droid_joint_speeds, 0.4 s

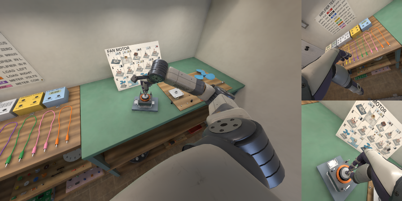R joints 38 59 -29 126 45 -91 55, 509 -290 116, 2 5 -100, 98 -18 1, 0, tips 15 37 124, 16 55 125, 6 45 63, -10 43 57, -22 41 52. L joints 89 97 -51 126 94 -89 31, 381 400 304, 0 0 -100, -100 0 0, 96, tips 15 12 123, 21 -106 124, 4 -106 125, -13 -107 122, -28 -104 102. Torso joints 618. Base. Camera 115 -47 530, 55 -40 -73, -59 -81 0

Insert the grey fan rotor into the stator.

[-0.05, 0.01, -0.01, 0.00, -0.04, 0.04, 0.01, 0.99, -0.003, 0.000, 0.001, 0.000, 0.000, 0.000, 0.000, 0.000, -0.003, 0.000, 0.001, -0.003, -0.001, 0.002, -0.003, 0.00, 0.00, 0.00, 0.00, 0.00, 0.00, 0.00, 0.00, 0.000, 0.000, 0.000, 0.000, 0.000, 0.000, 0.000, 0.000, 0.000, 0.000, 0.000, 0.000, 0.000, 0.000, 0.000, 0.000, 0.000, 0.000, 0.000]
